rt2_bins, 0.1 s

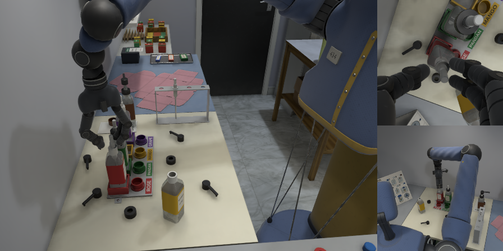R 892 -34 209, -4 0 -100, -97 -23 4, 29, tips 0 -27 177, 15 23 178, -15 25 178. Base. Camera 848 684 710, -22 -80 -55, -96 26 0

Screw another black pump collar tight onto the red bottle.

0 128 130 139 128 128 131 183 128 128 128 128 128 128 128 128 128 128 128 128
